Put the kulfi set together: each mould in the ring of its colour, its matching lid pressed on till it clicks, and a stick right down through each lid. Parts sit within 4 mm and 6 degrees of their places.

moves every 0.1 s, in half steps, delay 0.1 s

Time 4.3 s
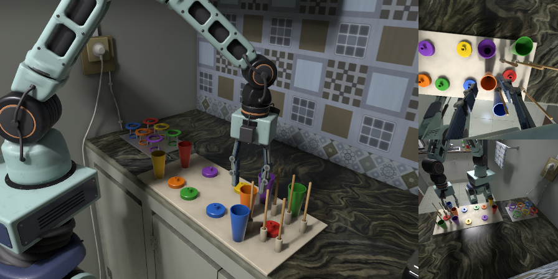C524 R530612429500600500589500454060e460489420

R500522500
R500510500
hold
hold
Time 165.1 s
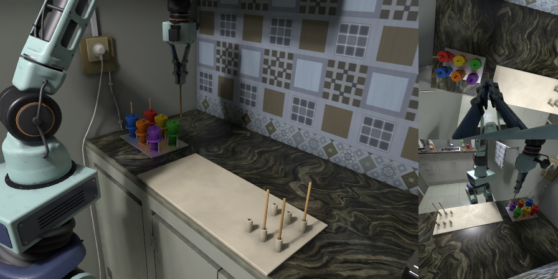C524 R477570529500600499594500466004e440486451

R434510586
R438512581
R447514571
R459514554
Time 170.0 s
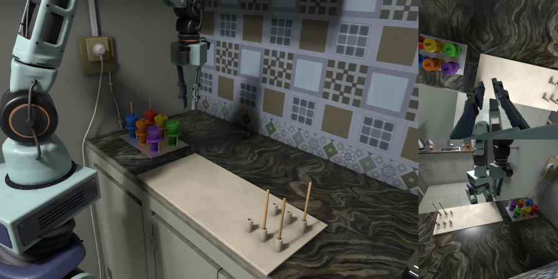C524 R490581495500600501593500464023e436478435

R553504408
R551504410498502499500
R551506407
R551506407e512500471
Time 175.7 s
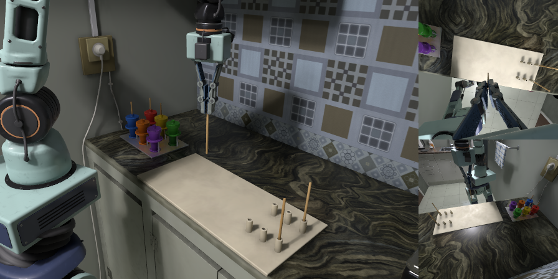C524 R501569458500600500592500462004e426474421

R434498589
R434498589
R436498590
R437500588
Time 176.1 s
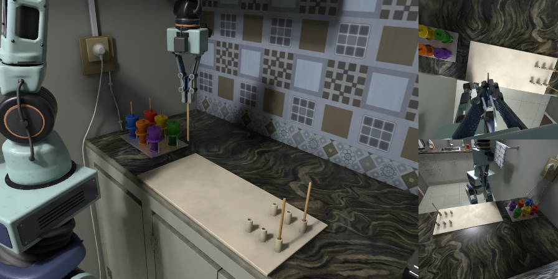C524 R487569478500600500592500462004e422473424

R437502588
R434502589e516506519
R436502587500500500500
R439504587
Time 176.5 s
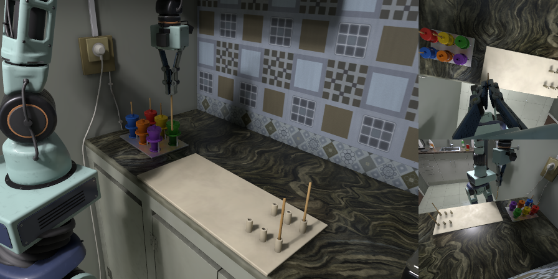C524 R473569497500600499592500462004e424474428

R436504590
R436506590
R434506589
R437508588
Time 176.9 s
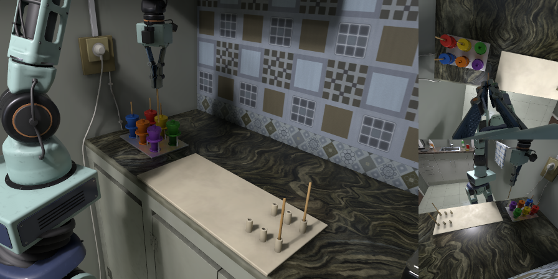C524 R459570517500600499592500462004e429477437

R440510585
R440512585
R447514571
R459514554
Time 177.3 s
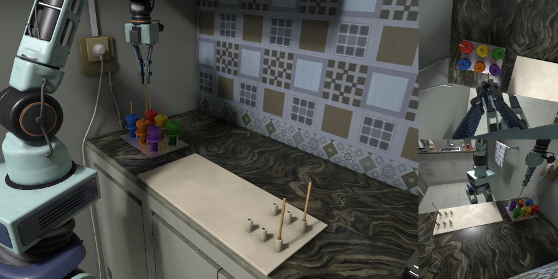C524 R446572536500600499592500462004e433483450

R474514536
R487512521
R495506509
hold
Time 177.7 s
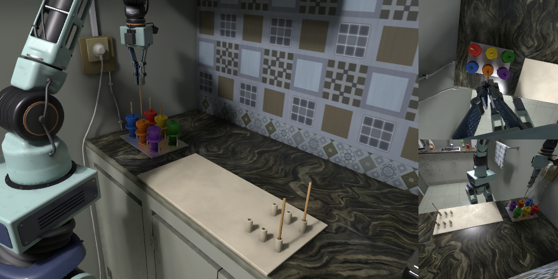C524 R441575543500600499592500462004e433486458

hold
hold
R503510500
R504520501
R502526501
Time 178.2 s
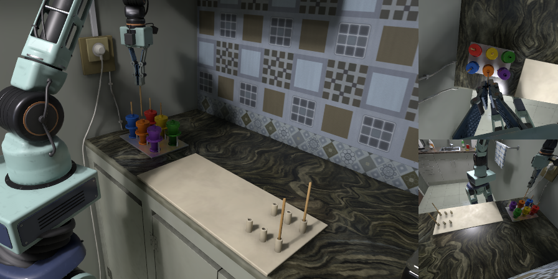C524 R441576543500600500592500462004e433487458

R500528500
R500540500
R500554500e515510510
R500564500e517514514
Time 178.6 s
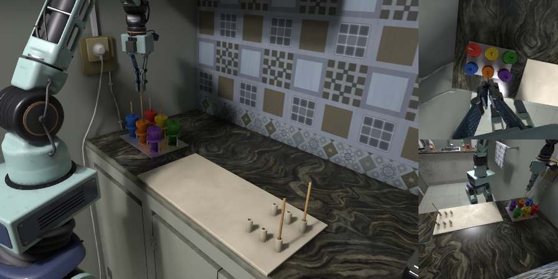C524 R441583543500600500592500462004e434488460

R500570500
R498566499
R500554500
R500536500
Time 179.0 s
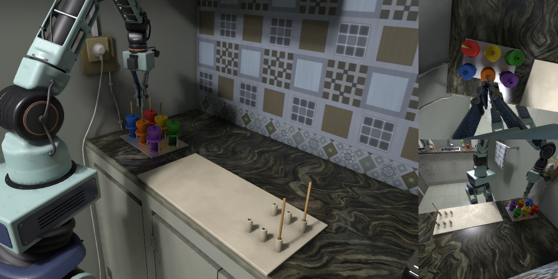C524 R441597543500600499592500462004e437491464

R500520500
R500508500
R500504500
hold
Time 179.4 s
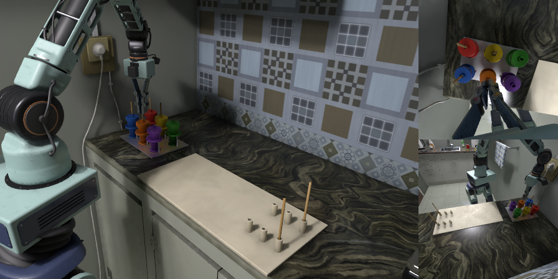C524 R441602543500600500592500462004e438493465

hold
R500500500
hold
hold
hold
R500500500500500500514
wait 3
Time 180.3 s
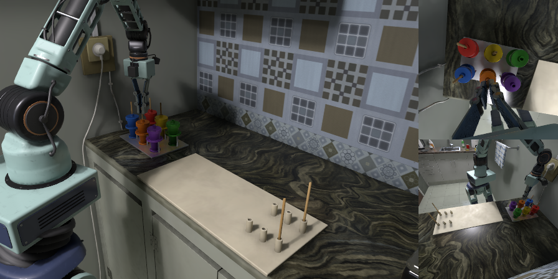C524 R441603543500600500592500462012e438493465

hold
hold
R500496500
R500488500
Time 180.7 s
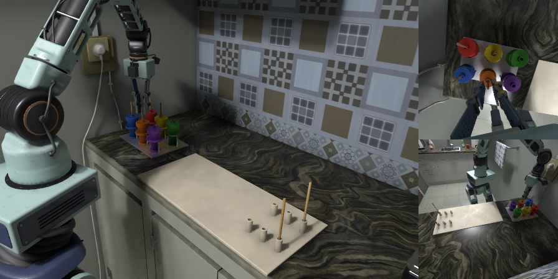C524 R441602543500600500592500462020e438493465

R500470500
R500444500
R508426491
R528426471
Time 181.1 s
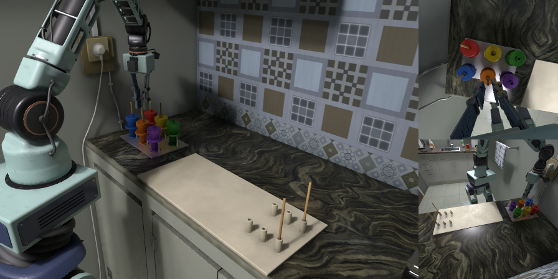C524 R441596543500600500592500462020e437491463

R549436449
R564454434
R571470429
R574480426
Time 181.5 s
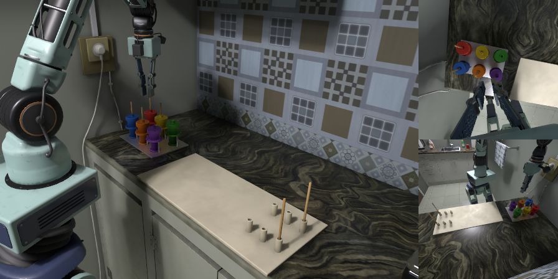C524 R451582534500600500592500462020e435484452

R574486423500502500500
R574490423
R572494425497502500503
R575496425
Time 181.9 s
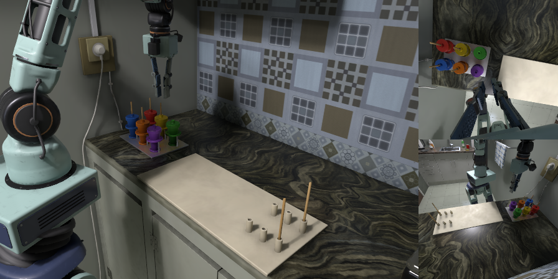C524 R466578517500600501592501461020e434479440

R575498425498502499500
R574500423
R572502425500502500500e512498471
R572502428
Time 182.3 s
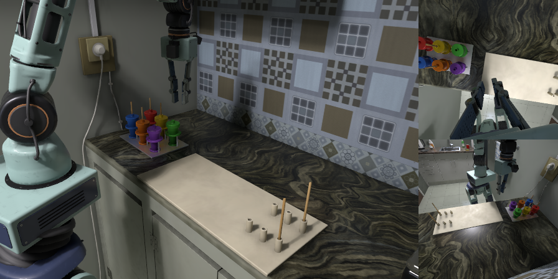C524 R483578500500600500592500460023e434477433

R576504423498502499500
R572504425498502499500
R572504425498504499500
R575506425
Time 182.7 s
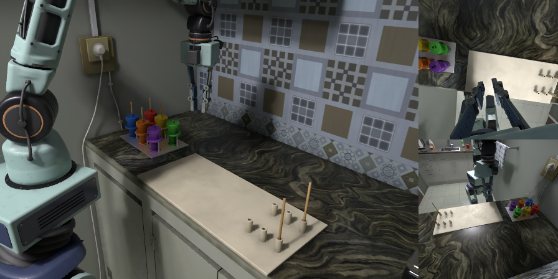C524 R499578483500600500591500459023e437478428

R575508425500502500500
R572508425500502500500
R571508426
R572510425498502499500
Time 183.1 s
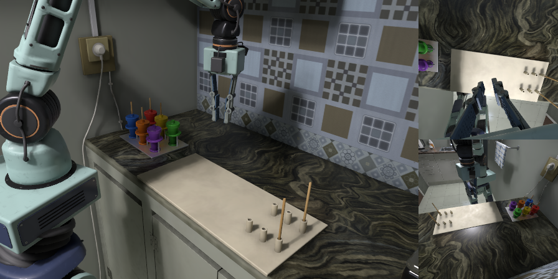C524 R515580466499600501590501457023e444480424

R574512426
R576512423498502499500e546524474
R574512426
R572514425501502498500
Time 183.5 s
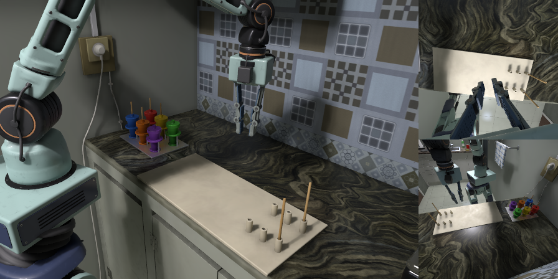C524 R531582449499600500590501456023e453484420

R572514425501504498500
R574514423
R574518426
R571520429
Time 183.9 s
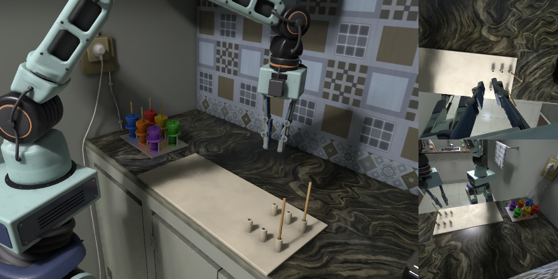C524 R546585433499600501589501454023e464492415

R564520434
R553520445
R539518460
R525514474
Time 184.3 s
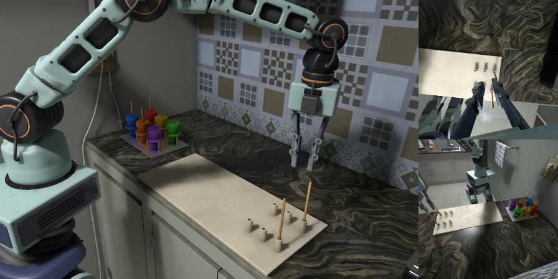C524 R560590418499600501589501454023e475502410

R513510488
R504506495
hold
hold
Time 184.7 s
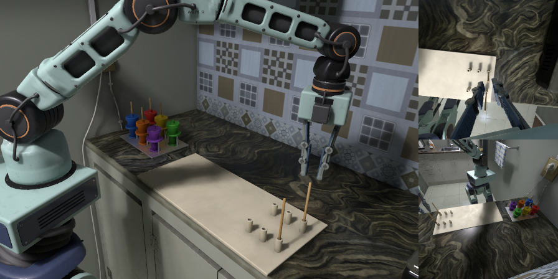C524 R564592414500600500589501454023e478506409

R500510500
R499524502
R499540502
R500546500
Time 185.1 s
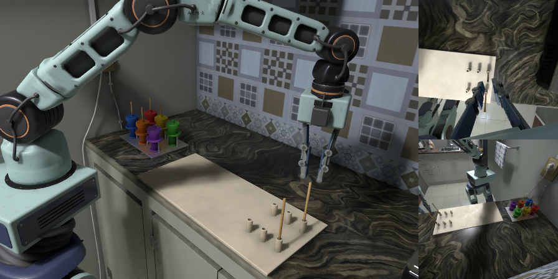C524 R564595414500600500589500454023e478506409

R500538500
R500524500
R500510500
hold
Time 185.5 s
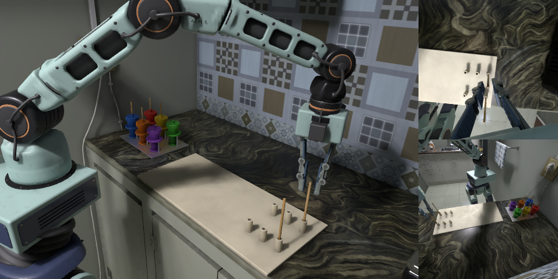C524 R564602414500600500589500454023e479508408

hold
R500500500500500500477
hold
hold
